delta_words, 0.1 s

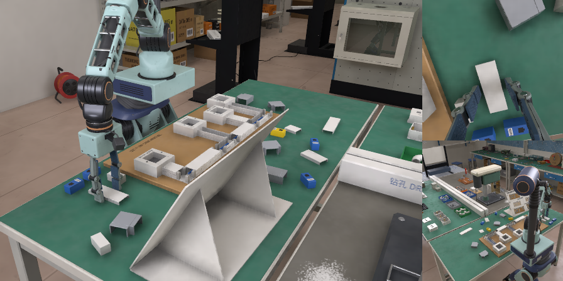R -269 588 879, 0 100 0, -49 1 -87, 55. Base. Camera 613, 1 45 89, 100 -2 0

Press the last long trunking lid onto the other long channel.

R right 0 tipaway 0 close 27 B500500500
